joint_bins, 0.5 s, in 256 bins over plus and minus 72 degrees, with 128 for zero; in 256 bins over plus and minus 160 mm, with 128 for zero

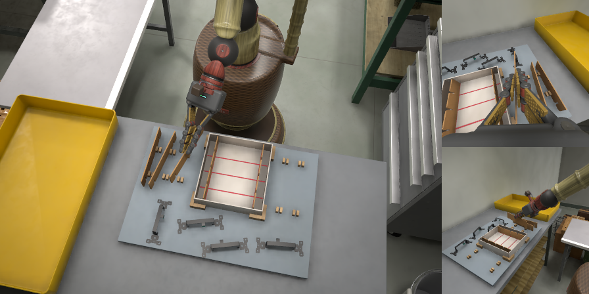R joints -11 -24 36 118 -95 13 -75, 584 44 964, 79 -7 -61, -10 -100 0, 2. Torso joints 21. Base. Camera 1030 310 1935, -44 -16 -88, -36 93 0

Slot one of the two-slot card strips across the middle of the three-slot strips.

100 146 120 119 160 176 138 0 128 128 128 128
